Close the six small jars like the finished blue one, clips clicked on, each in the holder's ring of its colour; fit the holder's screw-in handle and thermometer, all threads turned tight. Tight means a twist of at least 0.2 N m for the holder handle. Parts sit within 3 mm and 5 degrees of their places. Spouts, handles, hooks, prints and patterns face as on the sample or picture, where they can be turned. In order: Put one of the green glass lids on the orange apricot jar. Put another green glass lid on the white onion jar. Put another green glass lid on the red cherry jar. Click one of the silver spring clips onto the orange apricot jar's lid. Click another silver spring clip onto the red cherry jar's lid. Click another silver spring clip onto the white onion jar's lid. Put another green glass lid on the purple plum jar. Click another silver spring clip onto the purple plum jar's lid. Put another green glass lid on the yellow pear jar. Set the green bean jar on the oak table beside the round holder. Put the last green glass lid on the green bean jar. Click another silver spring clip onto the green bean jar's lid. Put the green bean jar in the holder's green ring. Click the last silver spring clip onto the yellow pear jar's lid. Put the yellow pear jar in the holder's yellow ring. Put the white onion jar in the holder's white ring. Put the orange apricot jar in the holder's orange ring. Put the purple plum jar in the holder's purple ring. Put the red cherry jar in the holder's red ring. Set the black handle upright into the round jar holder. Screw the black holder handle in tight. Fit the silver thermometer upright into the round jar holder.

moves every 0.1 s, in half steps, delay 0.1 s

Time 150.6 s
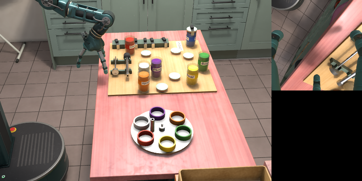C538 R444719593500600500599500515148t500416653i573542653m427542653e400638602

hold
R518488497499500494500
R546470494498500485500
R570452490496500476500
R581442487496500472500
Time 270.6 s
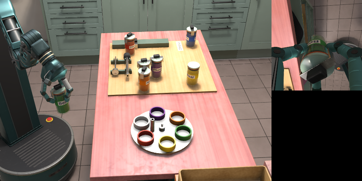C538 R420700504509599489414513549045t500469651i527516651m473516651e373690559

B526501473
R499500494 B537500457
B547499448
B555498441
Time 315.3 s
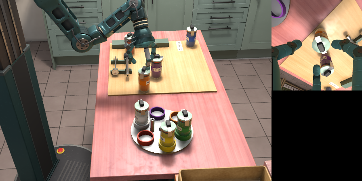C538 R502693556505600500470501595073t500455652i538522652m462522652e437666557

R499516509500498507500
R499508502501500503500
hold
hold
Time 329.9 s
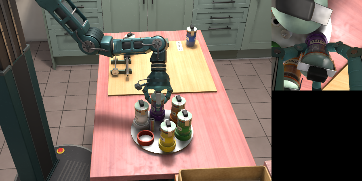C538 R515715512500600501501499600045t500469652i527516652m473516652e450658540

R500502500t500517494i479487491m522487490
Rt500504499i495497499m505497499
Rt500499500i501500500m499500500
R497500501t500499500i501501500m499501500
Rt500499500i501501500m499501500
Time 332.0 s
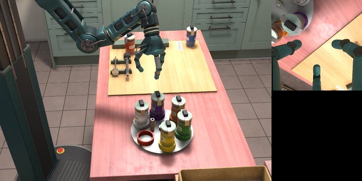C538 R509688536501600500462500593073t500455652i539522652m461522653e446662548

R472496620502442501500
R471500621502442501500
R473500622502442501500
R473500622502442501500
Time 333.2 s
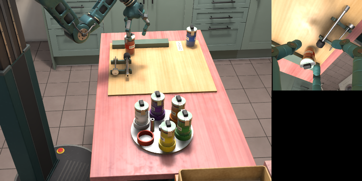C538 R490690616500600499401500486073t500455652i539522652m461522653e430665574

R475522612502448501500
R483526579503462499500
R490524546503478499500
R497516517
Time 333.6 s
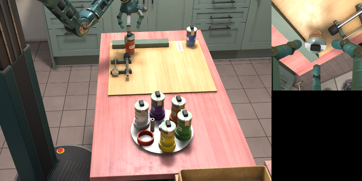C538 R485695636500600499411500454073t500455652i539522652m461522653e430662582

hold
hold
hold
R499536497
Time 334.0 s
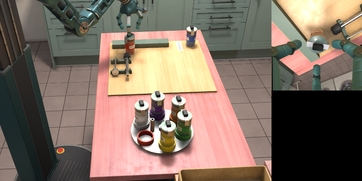C538 R485696638500600500412500452073t500455652i539522652m461522653e429662582

R500568496
R499570494500498500500
R499556497
R501540498
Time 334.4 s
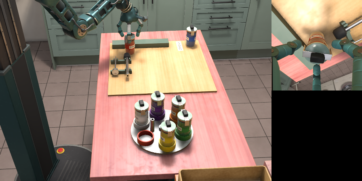C538 R485708637500600500412500452073t500455652i539522652m461522653e428663579

R500524500
R500512500
hold
hold
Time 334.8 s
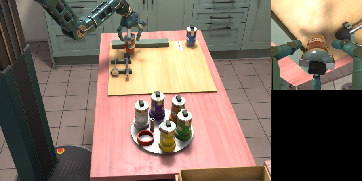C538 R485713637500600500412500452073t500455652i539522652m461522653e427664579

hold
Rt500505500i495497500m505497500
Rt500511500i491495500m510494500
Rt500512500i490494500m511494500
Rm506496500
Rt500506498i491495497m509495497
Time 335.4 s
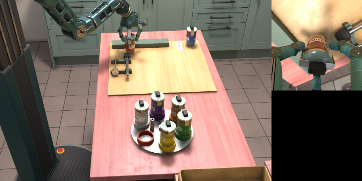C538 R485713637500600500412500452055t500465652i531518652m469518653e427664578

Rt500514495i482489493m519489492
Rt500523490i472484485m530483483
Rt500524490i471483484m532482482
R510482492500506500500
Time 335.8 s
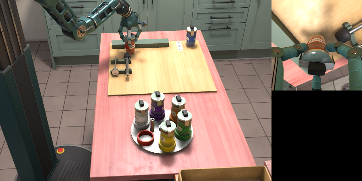C538 R485713637500600500412500452046t500469651i526515651m472516652e427664578

R526452474500514500500
R548436450503526499500t500522490
R568442425500536500500
R577452407500544500500
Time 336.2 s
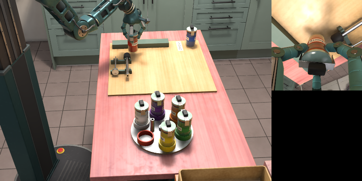C538 R490706631500600501408500461045t500470651i526515651m472516652e430663578

R574460400500546500500
R569464394500546500500
R561466392498546499500
R556466389498546499500
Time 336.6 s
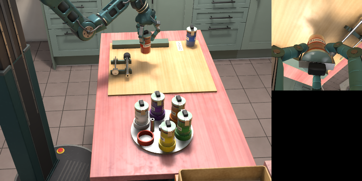C538 R507697610500600501400500494045t500470651i526515651m472516652e438661573

R551466385500548500500
R543470383499548502500
R536470379497546501500
R530472377498546499500
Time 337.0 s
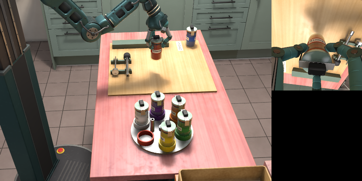C538 R518690585500600501405499530045t500470651i526515651m472516652e446659566

R524472376498546499500
R516472373498546499500t500522491i471485484
R509474373499548502500i471485484
R501474373499548502500i471485484
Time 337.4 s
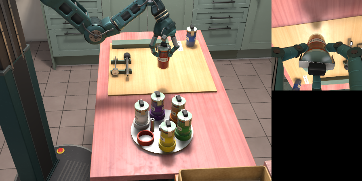C538 R524685558500600501421500561045t500470651i526515651m472516652e452657557

R494474374500546500500i471485484
R487478374498546499500i471485484
R480478374497546501500i471485484
R473478374499548502500i471485484
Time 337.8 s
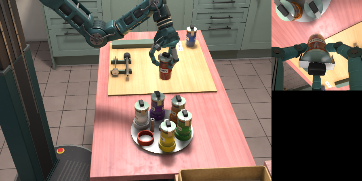C538 R523680530500600501447499585045t500470651i526515651m472516652e456654546

R466480377500548500500i471485484
R458482379498546499500i470485484
R451484382497546501500i470485484m532482482
R445488385499548502500i470486484
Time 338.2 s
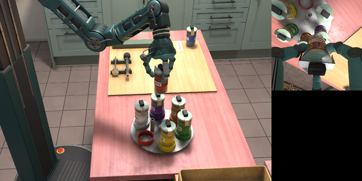C538 R516676503500600501481499598045t500470651i526515651m472516652e457652533

R438494388499548502500i470486484
R446524409500538500500i470486484
R467572447500522500500i470486484
R486604482499510502500i470486484
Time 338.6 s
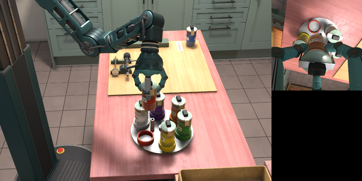C538 R504677479500600501515499599045t500470651i526515651m472516652e454650521

R496612500i470486484
R501594506i470486484
R501564506498498499500i470486484
R501534503i470486484
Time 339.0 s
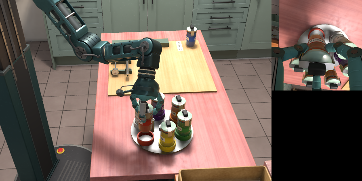C538 R502700476499600501519499598045t500470651i526515651m472516652e448655523

Ri470486484
R500500500i470486484
Ri470486484
Ri470487484
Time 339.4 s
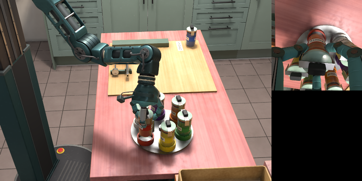C538 R502704476500600501519500598045t500470651i526515651m472516652e448656524

Ri470487484
R499500502i470487484
R499518502i470487484m532482482
R499536502i470487484m532482482
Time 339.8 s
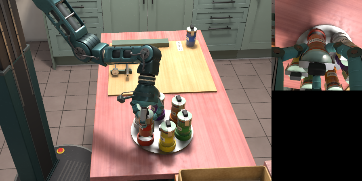C538 R502704477500600500519500598045t500470651i526515651m472516652e447656524

R499536502500502500500i470487484m532482482
R499522502i470487484m532482482
R500512500i470487484m532482482
R500506500i470487484m532482482
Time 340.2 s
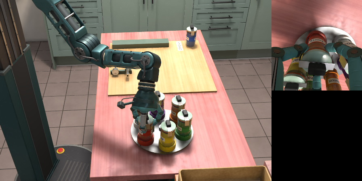C538 R502712477499600501519500598045t500470651i526515651m472516652e447657524

Ri469487484m532482482
Ri469487484m532482482
Ri469487484
Ri470487484
R500500500t500516494i476490490m525486488
Rt500506498i491497497m509495497
Rt500499500i501500500m499500500
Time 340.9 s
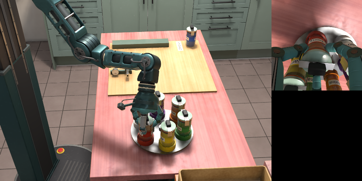C538 R502713477500600500519500598045t500469651i526515651m472516652e447657524

Rt500499500
Rt500499500i501501500m499501500
Rt500498500i501501500m499501500
R499498502t500494500i506503500m495503500
Rt500489500i509505500m493504500
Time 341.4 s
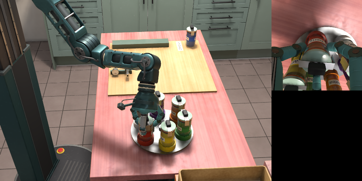C538 R502713477500600500519500598052t500466651i529517652m469518652e447657524

R500498500t500492501i507504501
R500496500
R500488500i502501501
R500450500
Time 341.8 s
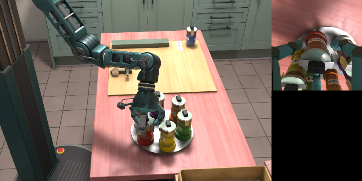C538 R502712477500600500519500598069t500457652i537521652m463521652e447657524

R502412504499500497500
R512404522500508486500
R522422547503516473500
R530452576508526460500
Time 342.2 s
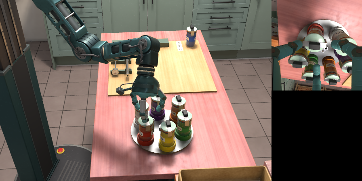C538 R504695480507600500523498597070t500457652i537522653m463521652e448656524

R537480596513534449500
R537494606517540447500
R535498607519542451500
R529502608523542453500
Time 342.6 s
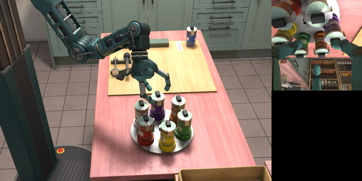C538 R513690501543590502544477587070t500457652i537522653m463521652e441663533

R525502608526542455500
R519502606527542460500
R513502603529542464500
R507504599531542470500
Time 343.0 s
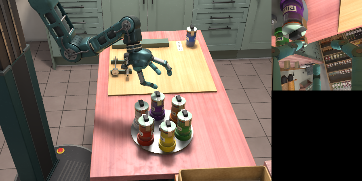C538 R518690525570572499556447563070t500457652i537522653m463521652e431669543

R502504598531542472500
R499504596531544477500
R495504594533544481500
R493504595534542483500
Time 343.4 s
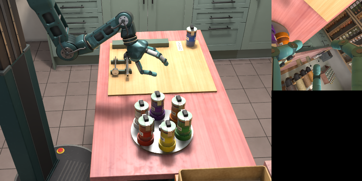C538 R519690546581558489559425529070t500457652i537522653m463521652e423671550

R488506594534544488500
R484506594534544491500
R481504594535546493500
R477504594534548498500
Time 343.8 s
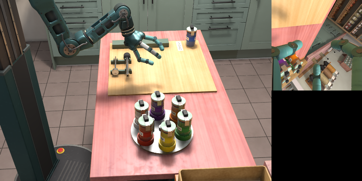C538 R515691566580555476555417490070t500457652i537522653m463521652e422671555

R470506592534548502500
R465506594535550505500
R461506596534552510500
R454508596534554514500
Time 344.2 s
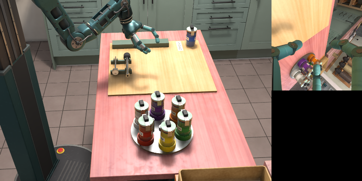C538 R508693587567565463545425451070t500457652i537522653m463521652e426669564

R449510596532556517500
R443512594528558522500
R439512589527558529500
R435518585523558531500
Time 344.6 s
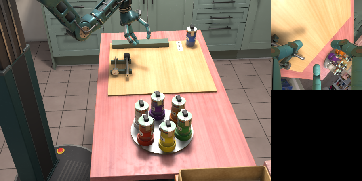C538 R495695608538581456527445421070t500457652i537522653m463521652e432663576

R435528577520554532500
R449554555513542525500
R465578533508526517500
R483576513504512509500
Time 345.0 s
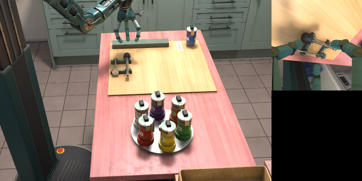C538 R482705622505591458506458409070t500457652i537522653m463521652e435658584

R496554502
R500528500503500499500
hold
R501500498
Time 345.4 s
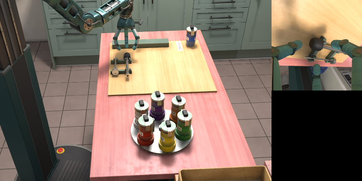C538 R481715624501591460504460409070t500457652i537522653m463521652e435658583

hold
hold
hold
R499508497t500505500i495497500m504498501
R500514493
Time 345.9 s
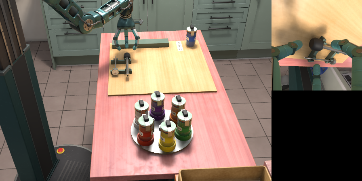C538 R481715624502592460504460409069t500457652i537521653m463521652e435659583

R501516491t500505500i495497500m504498500
R500516493t500505500i495497500m505497500
R500518493t500501500i499499500m501499500
R501518491t500507498i490494497m510494497
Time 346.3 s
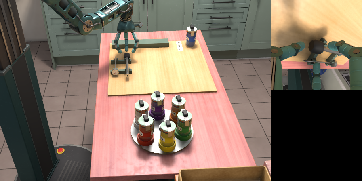C538 R481719622502592460504460409056t500464652i531518653m468518653e434659582

R502522489t500502500i499499500m502499500
R500528488t500508498i490494497m510494497
R500524488t500499501i503502501m498501501
R500516493m497502501
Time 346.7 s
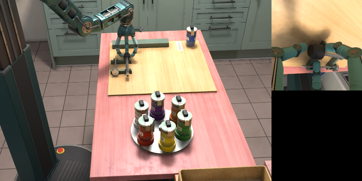C538 R481724620502592460504460409041t500470651i524514651m475514651e434660580

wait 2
R500500500
hold
Rt500503500i498499500m502499500
Rt500505500i496498500m504498500
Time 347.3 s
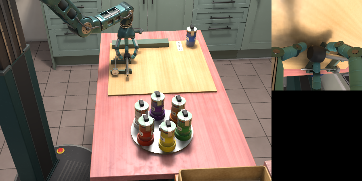C538 R481725619502592460504460409051t500466652i529517652m471517652e434661580

Ri496498500
Rt500505500i496498500m504498500
Rt500505500i496498500m504498500
Rt500500501i496498500m504498500
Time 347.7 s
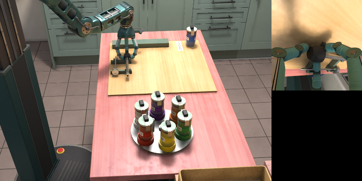C538 R481725619502592460504460409041t500472652i525515652m475515652e434661580

Rt500506498i492495497m508496497
Rt500518492i478487488m522487488
R500496500t500528485i467481478m533481478
R500482500t500526486
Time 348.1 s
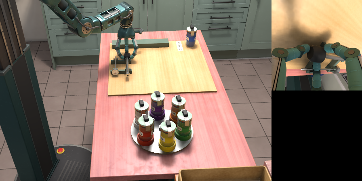C538 R481725619502592460504460409035t500475652i523513652m477513652e434661580

R500464500t500526486i467481478m533481478
R500450500t500527485i465480475m535480475
R500444500i464480475m536480475
R500462500t500527485
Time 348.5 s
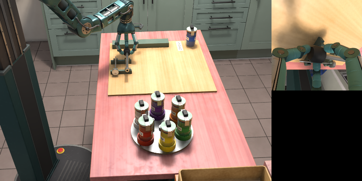C538 R481717619502592460504460408034t500476651i522513651m477513651e433661580

hold
hold
hold
R502462489501502498500
R506426475504504493500
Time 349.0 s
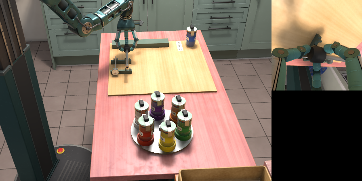C538 R481714619502592460504460408034t500476651i522513651m477513651e434661580

R514422443513510482500
R522432408522516476500
R525440388526518474500
R528444383527518472500
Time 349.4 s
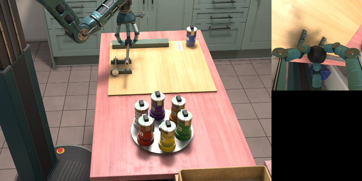C538 R484699608510595469494470405034t500476651i522513651m477513651e430666571

R529450386530518471500
R529452386531518472500
R529452386530518474500
R529454386532518475500i464480475m536480475
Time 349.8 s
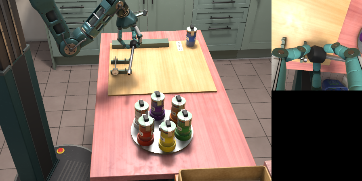C538 R491687583527596490477497403034t500476651i522513651m477513651e422671555

R530456384534520476500i464481475m536480475
R531458383535520477500i464481475m536480475
R531458383535518477500i464481475m536480475
R531460383536516480500i464481475m536480475
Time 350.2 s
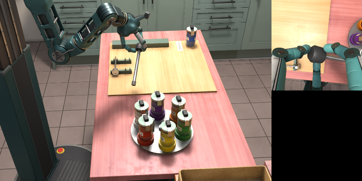C538 R498677559544589510466527410034t500476651i522513651m477513651e417673545

R531458383538516481500i464481475m536480475
R531458383539516482500i464481475m536480475
R531460383539516482500i464481475m537480475
R531462383541514483500i464481475m537480475
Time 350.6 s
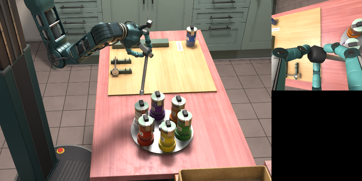C538 R506668534558576529462557427034t500476651i522513651m477513651e420671535

R530462384543512484500i463481474m537480474
R530460384542512486500i463481474m537481474
R530462384542510486500i463481475m537481475
R530472391541508488500i463481474m537481475
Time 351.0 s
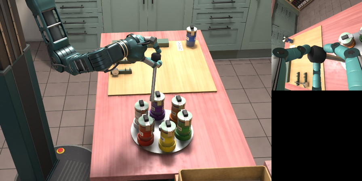C538 R513659508569556545464581454034t500476651i522513651m477513651e426666520

R522512419530506490500t500526486i463481474m537481475
R513558454518504494500i463481474m537481474
R505590484i463481474m537481474
R501596498i463481474m537481474
